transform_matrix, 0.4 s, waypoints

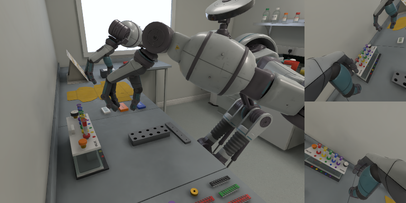R 816 107 279, 0 -1 -100, 97 26 0, 48, tips 21 24 153, 34 92 155, 10 93 155. L 707 442 281, 1 -1 -100, -97 26 -1, 38, tips 22 -29 153, 34 -87 155, 9 -88 154. Base. Camera 703 1021 544, -15 -90 -40, -99 16 1
right matrix: -0.259 0.966 -0.002 0.816 0.966 0.259 -0.009 0.107 -0.008 -0.004 -1.000 0.279; gripper: 0.048; thumb: 0.021 0.024 0.153; index: 0.034 0.092 0.155; middle: 0.010 0.093 0.155
left matrix: -0.260 -0.966 0.006 0.707 -0.966 0.260 -0.012 0.442 0.010 -0.009 -1.000 0.281; gripper: 0.038; thumb: 0.022 -0.029 0.153; index: 0.034 -0.087 0.155; middle: 0.009 -0.088 0.154
base: 0.000 0.000 0.000

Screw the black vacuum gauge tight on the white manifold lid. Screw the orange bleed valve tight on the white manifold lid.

right matrix: -0.260 0.966 -0.002 0.814 0.966 0.260 -0.009 0.107 -0.009 -0.004 -1.000 0.280; index: 0.034 0.093 0.155
left matrix: -0.260 -0.965 0.006 0.705 -0.965 0.260 -0.012 0.444 0.010 -0.009 -1.000 0.282
